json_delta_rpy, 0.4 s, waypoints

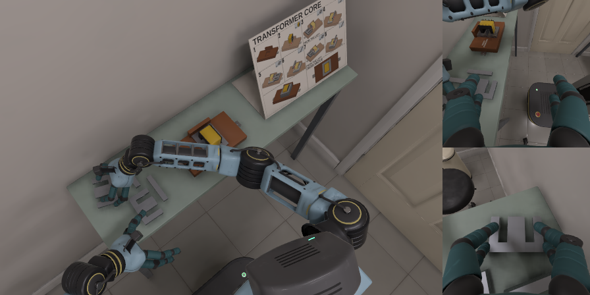R 590 134 24, 21 55 -81, 94 -34 0, 54, tips 19 -35 131, 19 36 131, -19 53 130, -19 -53 130. L 353 112 139, 7 -76 -64, -100 -9 0, 112, tips 19 66 131, 19 -66 131, -19 -66 131, -19 66 131. Base. Camera 141 153 1075, 29 -32 -90, -64 -77 7

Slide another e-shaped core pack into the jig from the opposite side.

{"right": {"position": {"x": -3.1, "y": -19.6, "z": 55.4}, "rotation": {"roll": -0.1, "pitch": 0.1, "yaw": 1.0}, "thumb": {"thumb_x": 0.0, "thumb_y": -0.2, "thumb_z": 0.0}, "index": {"index_x": 0.0, "index_y": 0.1, "index_z": 0.6}, "middle": {"middle_x": 0.0, "middle_y": -53.0, "middle_z": -11.0}, "ring": {"ring_x": 0.0, "ring_y": 54.1, "ring_z": -11.0}}, "left": {"position": {"x": 0.0, "y": 0.2, "z": 0.0}, "thumb": {"thumb_x": 0.0, "thumb_y": -0.2, "thumb_z": 0.1}, "index": {"index_x": 0.0, "index_y": 0.1, "index_z": -0.5}, "middle": {"middle_x": 0.0, "middle_y": 0.0, "middle_z": 0.1}, "ring": {"ring_x": 0.0, "ring_y": 0.5, "ring_z": 0.3}}, "base": {"forward": 0.0, "left": 0.1, "turn_left": 0.0}}
